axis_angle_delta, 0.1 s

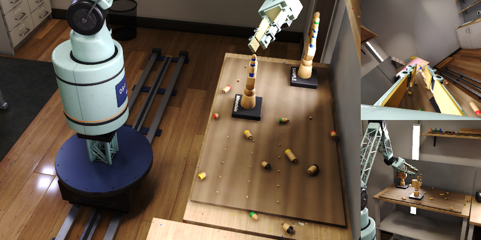R 693 -157 267, -28 -94 -19, -74 34 -58, 31. Base. Camera 690 -1370 917, -16 75 -64, 98 21 0

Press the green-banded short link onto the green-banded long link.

position: 1.3 -0.4 -0.6; rotation: 0.08 -0.88 -0.47 18.2
base: 0.0 0.0 0.0
